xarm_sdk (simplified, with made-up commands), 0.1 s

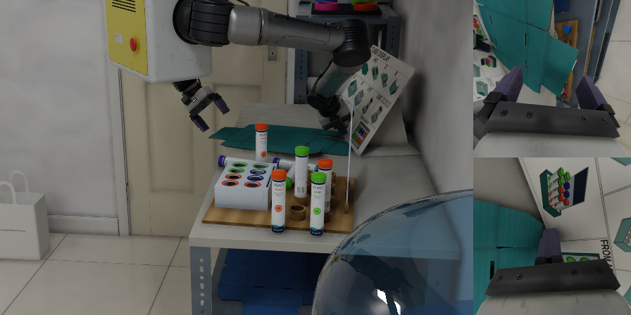R 613 -59 899, 63 12 -77, 69 -55 48, 0. L 299 225 912, 37 -56 -74, -41 61 -67, 94. Base. Camera -741 -1607 1528, 49 80 -34, 85 -52 0
right.set_servo_cartesian([612.7, -59.0, 898.6, 148.0, -25.0, 66.3])
right.set_gripper_position(0)
left.set_servo_cartesian([298.6, 225.0, 911.7, -137.6, -0.4, -146.2])
left.set_gripper_position(850)
base.move(0.0, 0.0, 0.0)

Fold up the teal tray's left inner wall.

right.set_servo_cartesian([612.7, -59.3, 898.5, 148.0, -25.0, 66.3])
left.set_servo_cartesian([298.0, 231.9, 902.5, -130.1, 0.1, -146.7])
